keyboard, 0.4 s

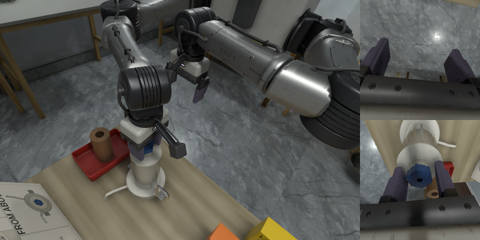R -35 396 282, 0 100 0, -60 0 -80, 48. L 56 352 459, 0 100 0, -74 0 67, 94. Camera 581, 9 72 68, 99 -12 0

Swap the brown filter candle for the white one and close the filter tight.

R> r30 z46
